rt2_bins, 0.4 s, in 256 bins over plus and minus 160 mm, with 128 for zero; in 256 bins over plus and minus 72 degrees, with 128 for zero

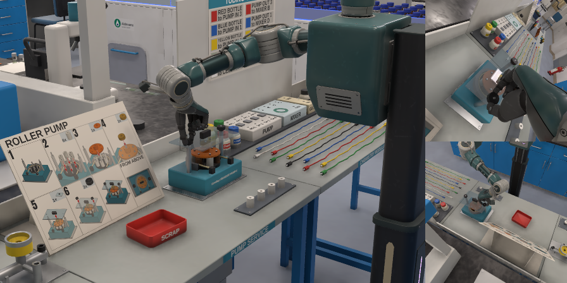R 545 -13 163, 0 -1 -100, 18 -98 1, 10, tips 15 29 124, 15 65 125, 6 43 73, -10 40 65, -21 39 58. Base. Camera -528 1342 768, 56 -76 -33, -81 -59 0

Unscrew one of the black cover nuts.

0 129 128 128 128 128 155 255 128 131 127 128 125 127 128 128 126 128 128 126 129 129 126 128 128 128
